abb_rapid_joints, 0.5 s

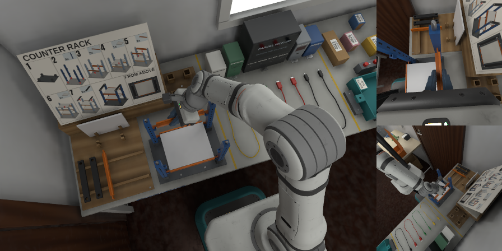R joints -9 23 117 46 43 68, 518 187 1024, 3 50 -87, 100 -6 0, 13. Torso joints 553. Camera 206 235 1894, 30 -10 -95, -35 -94 -1
MoveAbsJ [-9.5,23.1,117.0,46.0,42.8,67.5], vmax, fine, tool0;
g_MoveTo 13.1;
Set_torso [552.7];

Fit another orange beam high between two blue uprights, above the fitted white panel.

MoveAbsJ [-9.5,23.7,117.2,46.7,42.2,66.6], vmax, fine, tool0;
g_MoveTo 0.4;
